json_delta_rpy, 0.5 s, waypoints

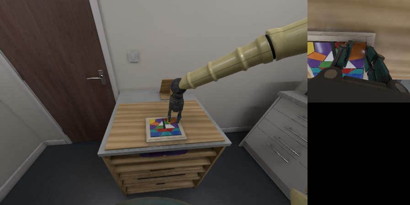R 628 -127 59, 0 -1 -100, -17 -99 1, 42. Base. Camera 138 0 531, 82 1 -58, 1 -100 0

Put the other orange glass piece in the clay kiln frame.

{"arm": {"position": {"x": -0.8, "y": 0.6, "z": -0.3}, "grip": 0.51}}
